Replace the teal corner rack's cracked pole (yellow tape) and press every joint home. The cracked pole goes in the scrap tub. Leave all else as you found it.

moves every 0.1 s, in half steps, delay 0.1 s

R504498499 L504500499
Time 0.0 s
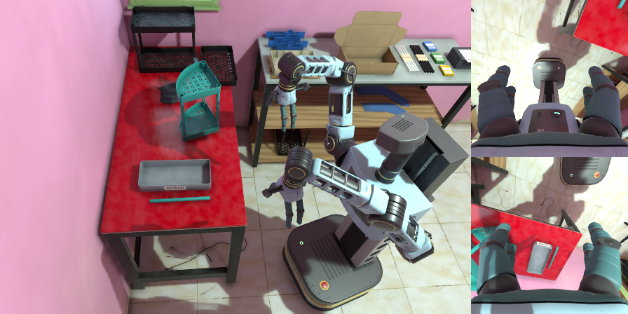C553 R555730473500600500538500407112t519434631i519566631m481566631r481434631e613708510 L553738383500600500462500593112t519566631i519434631m481434631r481566631e621714366

R504496499 L504496499
R502490499e497492499 L504490499e498494501
R502482499e498482501 L502482499e498484501
R502472499e498470501 L502472499e500472500
R504462499e500462500 L504462499e500462500
R504452499e499454498 L504452499e498456501
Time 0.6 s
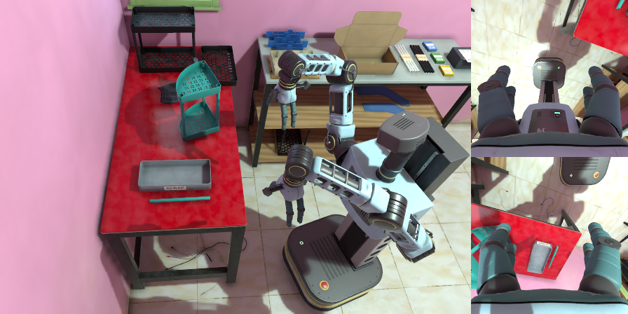C553 R555727474500600500538500407112t519434631i519566631m481566631r481434631e613706510 L553736383500600500462500593112t519566631i519434631m481434631r481566631e621711366

R504442499e499448496 L504442499e494454502
R504434499e498444494 L502434499e490456506
R502436499e496444495 L502436499e491454505
R502440499e497444497 L504442499e497450503
R504446499e497446499 L504448499e500448500
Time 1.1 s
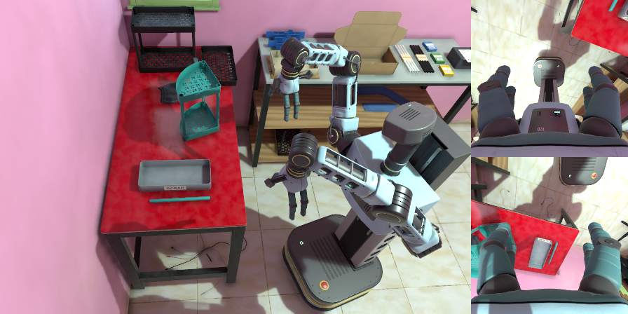C553 R555715473500600500538500407112t519434631i519566631m481566631r481434631e613695509 L553724383500600500462500593112t519566631i519434631m481434631r481566631e620702367

R504446499e500448500 L504448499e500448500
R504446499e500446500 L504446499e498450501
R504444499e499446498 L504444499e496450501
R504446499e497448499 L504446499e498450501
R504448499e498448501 L504450499e498450501
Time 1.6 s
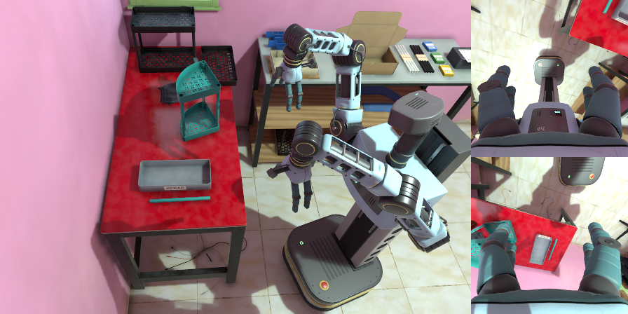C553 R555704473500600500538500407112t519434631i519566631m481566631r481434631e613684509 L553712383500600500462500593112t519566631i519434631m481434631r481566631e620690367

R504450499e498450501 L504450499e500448500
R502446499e497448499 L504448499e498450501
R502446499e497448499 L504446499e498450501
R504448499e498448501 L502448499e498450501
R504446499e500446500 L502446499e498448501
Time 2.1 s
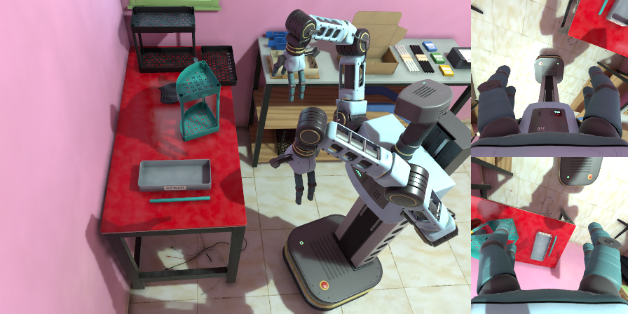C553 R555693474500600500538500407112t519434631i519566631m481566631r481434631e613673509 L553701383500600500462500593112t519566631i519434631m481434631r481566631e620679367

R504444499e500444500 L504444499e498446501
R504442499e499444498 L504442499e498446501
R504442499e497444499 L504444499e498446501
R504442499e497446499 L504444499e498446501
R504444499e497446499 L504446499e500446500
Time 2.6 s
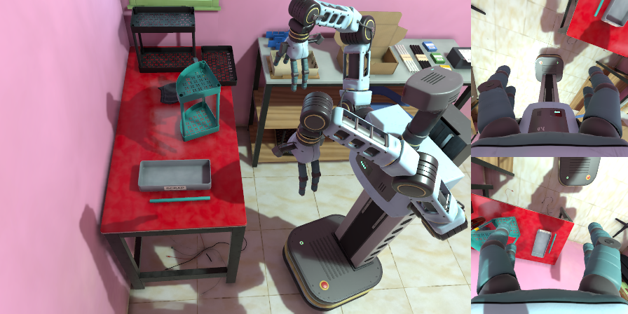C553 R555681474500600500538500407112t519434631i519566631m481566631r481434631e613661509 L553689383500600500462500593112t519566631i519434631m481434631r481566631e620667367

R504444499e497446499 L504444499e498448501
R504446499e500446500 L504446499e499448498
R504444499e499446498 L504444499e498448501
R504446499e497446499 L504446499e500446500
R504444499e497446499 L504446499e498446501
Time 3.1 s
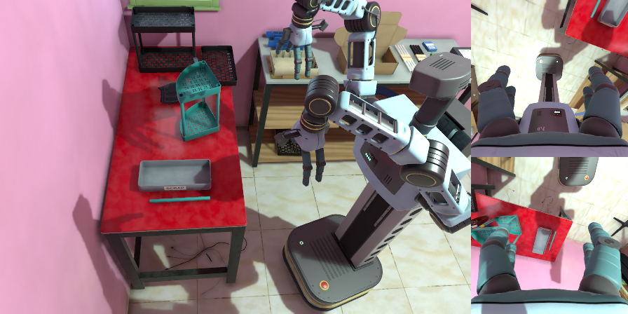C553 R555669474500600500538500407112t519434631i519566631m481566631r481434631e613649509 L553678383500600500462500593112t519566631i519434631m481434631r481566631e620656367

R504444499e497446499 L504446499e498448501
R504446499e498446501 L504448499e499448498
R504454499e499448503 L504454499e503444497
R504464499e500456504 L504464499e506446493
R504474499e500468504 L506474498e505462496
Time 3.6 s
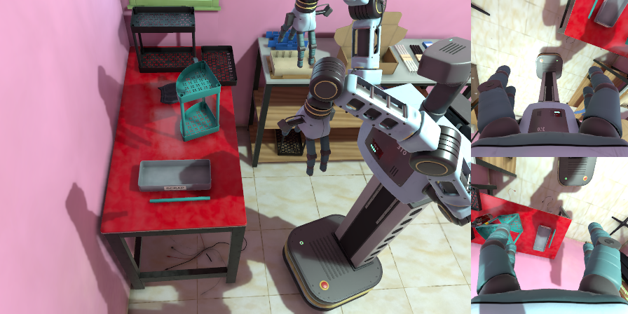C553 R555658474500600500538500407112t519434631i519566631m481566631r481434631e613638510 L553667383500600500462500593112t519566631i519434631m481434631r481566631e621644366

R504484499e498482501 L506484498e501480497
hold
hold
hold
hold
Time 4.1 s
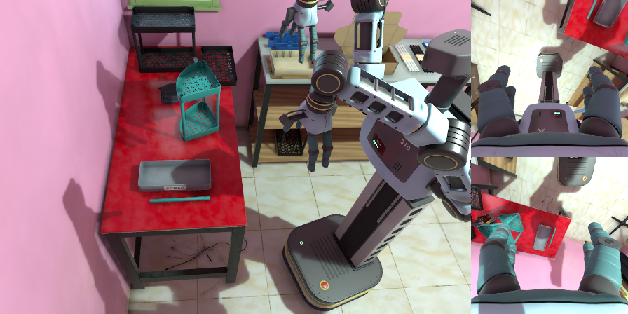C553 R555655474500600500538500407112t519434631i519566631m481566631r481434631e613634510 L553663383500600500462500593112t519566631i519434631m481434631r481566631e621639366

hold
L503500501503500501500
L498508511513502499500
L494518528532506499500
L488528552555510498500
L486526576580508497500e489514438
L489506599605504494500e489522421
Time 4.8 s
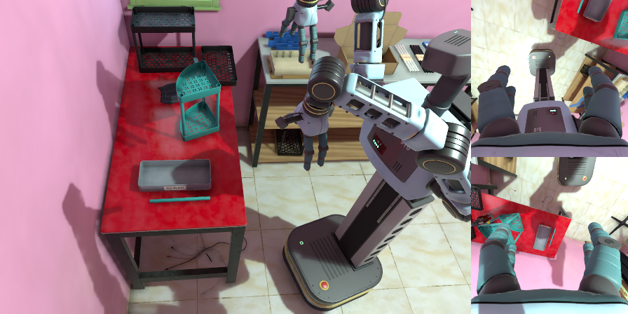C553 R555655474500600500538500407112t519434631i519566631m481566631r481434631e613634510 L551666388501599515465486593112t519566631i519434631m481434631r481566631e620640362

L493470610629494489500e491530403
R504498499 L492420602649482481500e495542386
L488366569664468469500e500556371
L476320509672456451500e509572362
L462300433675448431500e522586357
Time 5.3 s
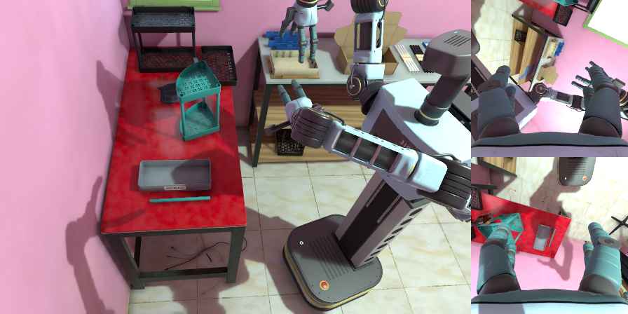C553 R555655474500600500538500407112t519434631i519566631m481566631r481434631e613634510 L549657411504547588456422544112t519566631i519434631m481434631r481566631e619646342

L444312354671446409500e538598359
L437358291661450389500
L441426257648462372500
L460500262632478364500
L491564298615498359500e605604406
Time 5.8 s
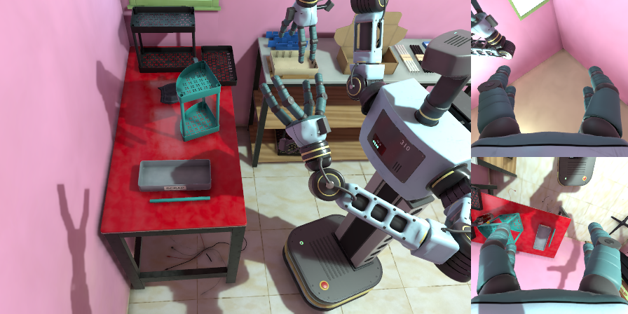C553 R555655473500600500538500407112t519434631i519566631m481566631r481434631e613634510 L536620383460446574420481443112t519566631i519434631m481434631r481566631e628665313

L526612351599516361500e614594424
L547654409583530365500e612580446
L548694458572536374500e600562464
L542718492564536381500e579546478
L544718513560534393500e561542487
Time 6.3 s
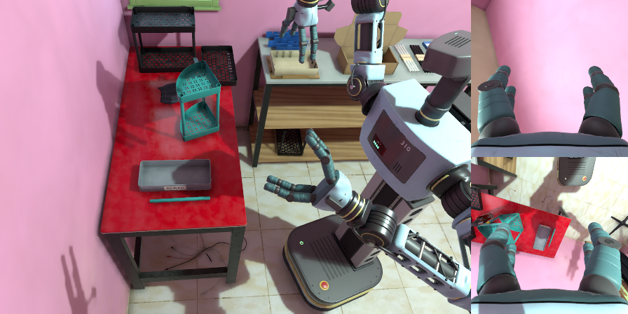C553 R555655473500600500538500407112t519434631i519566631m481566631r481434631e613634510 L537640351417466545450581469112t519566631i519434631m481434631r481566631e651684298

L551692521554532406500e554534494
L556654523549528421500e545526495
L556616523540524437500e535518495
L548580520531518454500e525512499
L534550515521512471500e516506498
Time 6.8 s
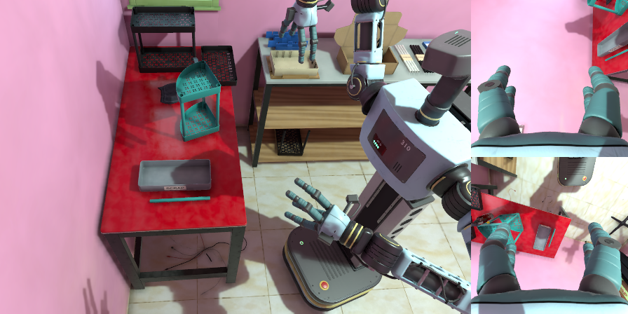C553 R555655473500600500538500407112t519434631i519566631m481566631r481434631e613633510 L548683354421507561520597516112t519566631i519434631m481434631r481566631e663691296

hold
L506508504503502492500
hold
hold
hold
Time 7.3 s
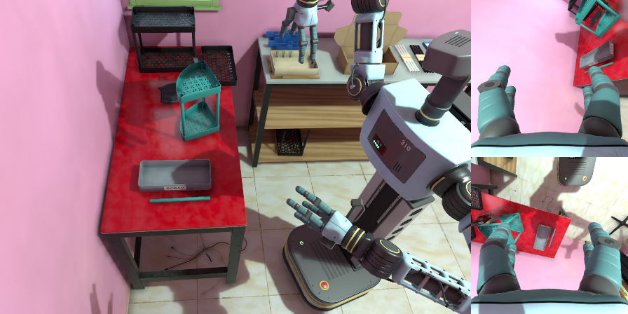C553 R555655473500600500538500407112t519434631i519566631m481566631r481434631e613634510 L552690356425511566534591523112t519566631i519434631m481434631r481566631e665691296

hold
hold
hold
L503498501
L505498502
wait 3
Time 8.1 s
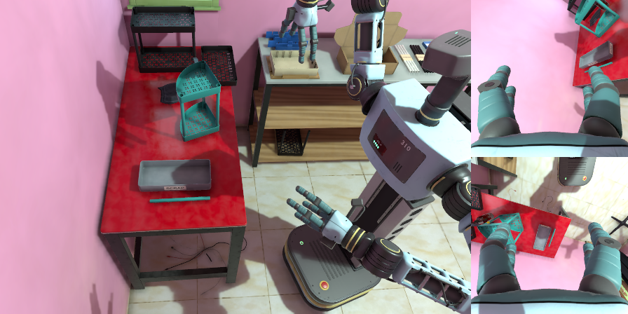C553 R555655473500600500538500407112t519434631i519566631m481566631r481434631e613634510 L552690356425512565535591523112t519566631i519434631m481434631r481566631e666691296

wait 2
R498504494492494501500
R491514482475484501500e494512517
R483522466451470502500e491524533
R473526446427458505500e488536547 L501498502
R465516426402452512500e482554560
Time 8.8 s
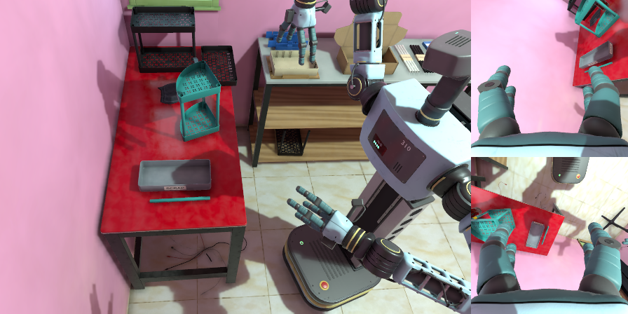C553 R553657470500599488545489411112t519434631i519566631m481566631r481434631e612635513 L552690356425512566534591523112t519566631i519434631m481434631r481566631e666691296

R457496410378452521500e476572571
R446466403358460531500e470590578
R428434414343480537500e464606578
R405414442338506535500e455622573
R376416477342534524500e448634561
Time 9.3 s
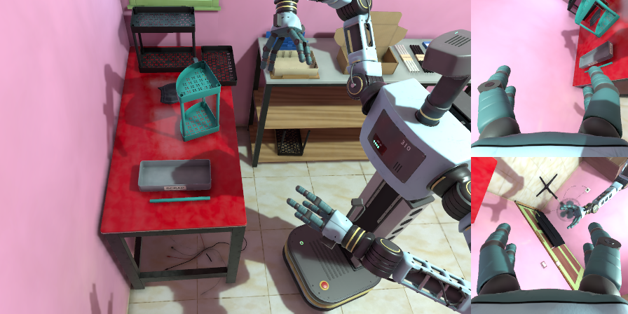C553 R543654450503554416573442465112t519434631i519566631m481566631r481434631e607650527 L552690356425512565535591523112t519566631i519434631m481434631r481566631e666691296

R346448508360558504500e443644546
R327506519387574479500e438646528
R328580508420576454500e433644509
R353648473455566432500
R397696428486544420500
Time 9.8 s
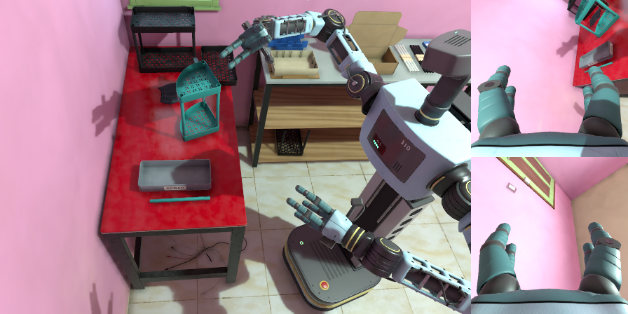C553 R511645449464465413570428500112t519434631i519566631m481566631r481434631e595678536 L552690356425512565535591523112t519566631i519434631m481434631r481566631e666691296

R455714389512520418500
R509706368525498426500e446592461
R550676367532482438500e455572460
R574642381531472452500e465558464
R574600409526472467500e475538473
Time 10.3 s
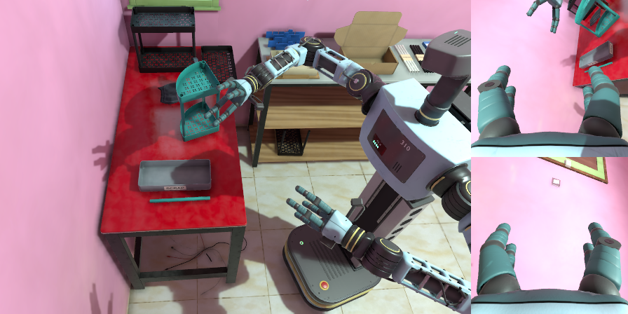C553 R499686429439495421523403489112t519434631i519566631m481566631r481434631e583701530 L552690356425512565535591523112t519566631i519434631m481434631r481566631e666691296

R555558442516480481500
R530526471509488490500
hold
hold
hold
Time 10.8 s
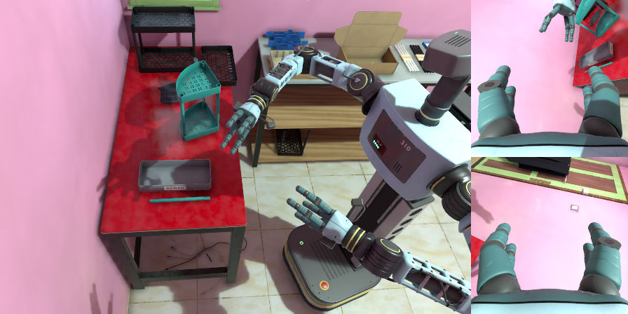C553 R509700416450513414510403479112t519434631i519566631m481566631r481434631e579706526 L552690356425512565534591523112t519566631i519434631m481434631r481566631e666691296

hold
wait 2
R505498502
R505496502
hold
hold
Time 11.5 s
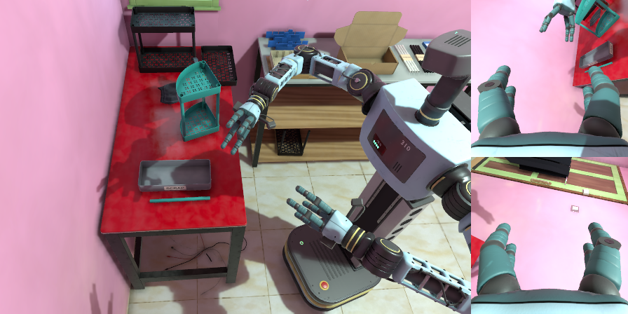C553 R509700417451514414509403479112t519434631i519566631m481566631r481434631e579706526 L552690356425512565535591523112t519566631i519434631m481434631r481566631e666691296

hold
hold
B501498499
B504492496
B509485492
B513478489
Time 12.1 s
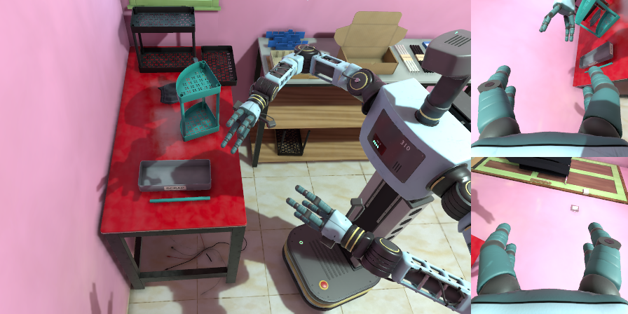C553 R509700417451514414510403479112t519434631i519566631m481566631r481434631e579706527 L552690356425512566534591523112t519566631i519434631m481434631r481566631e664691296

B516471486
B519465483
B522459479
B525454477
B528449475
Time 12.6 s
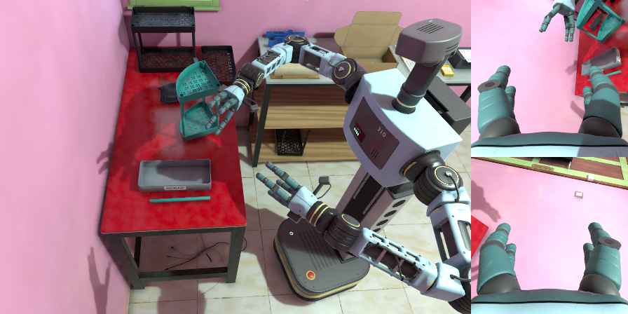C553 R493700439445514417508403479112t519434631i519566631m481566631r481434631e570706544 L532690376430512570536591521112t519566631i519434631m481434631r481566631e642691309

B530445473
B531442471
B532440470
B533438469
B534437468
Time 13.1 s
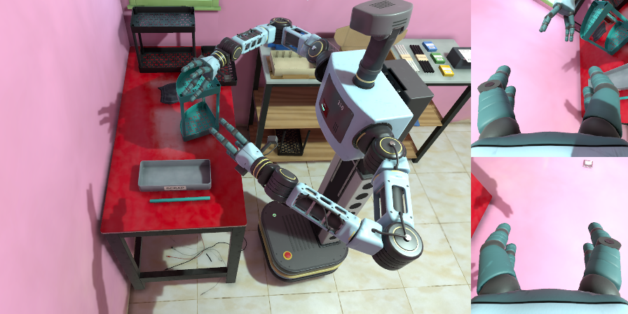C553 R469700479437514423506403478112t519434631i519566631m481566631r481434631e557706575 L502690412437512577538591517112t519566631i519434631m481434631r481566631e604691334

B534437469
B533439469
B532441470
B530443471
L506498498501500502500 B529446474
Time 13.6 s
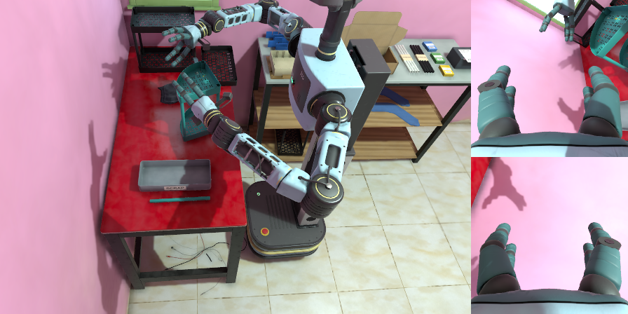C553 R448700527429514431503403478112t519434631i519566631m481566631r481434631e547706612 L472690456447512584540591512112t519566631i519434631m481434631r481566631e565691366

L506498498 B527450476
B524456478
B521461480
B518467483
B515473487
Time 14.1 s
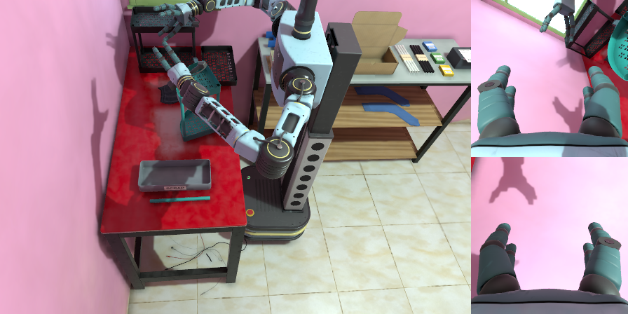C553 R436700565423513438501403478112t519434631i519566631m481566631r481434631e542705640 L454690493455512588540591509112t519566631i519434631m481434631r481566631e538691394

B511480490
B507487493
hold
hold
hold
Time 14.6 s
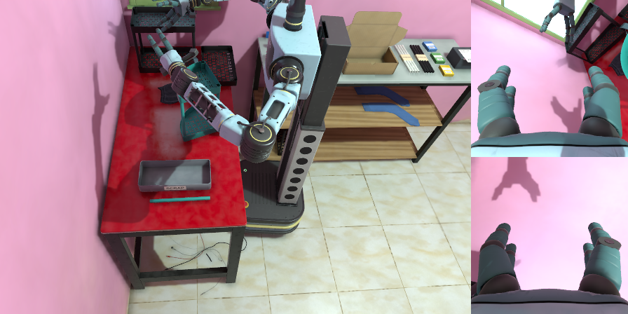C553 R432700579421513441500403478112t519434631i519566631m481566631r481434631e541706651 L448690507458512590540591507112t519566631i519434631m481434631r481566631e528691405

hold
hold
hold
hold
hold
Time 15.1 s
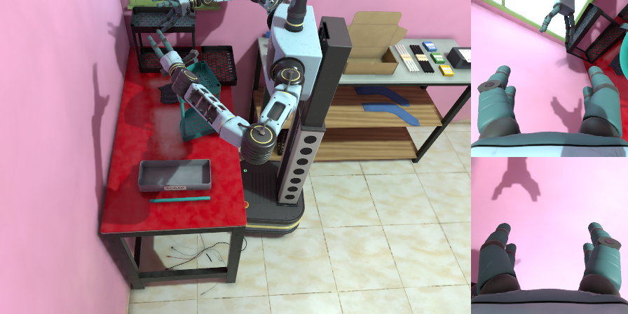C553 R433700578421514441500403477112t519434631i519566631m481566631r481434631e541706651 L448690506458511590540591508112t519566631i519434631m481434631r481566631e528691405

hold
R505502492503500497500t500509500i500491500m500491500r500509500 L512506491t500490500i500509500m500509500r500490500
R507508484507498495500t500512500i500488500m500488500r500512500 L519514482497500499500t500488500i500512500m500512500r500488500
R513514472513496489500t500511500i500489500m500489500r500511500 L533528468494502496500t500489500i500512500m500512500r500488500
R519520461520494484500t500511499i500489499m500489499r500511499 L546542457493502492500t500489500i500511500m500511500r500489500
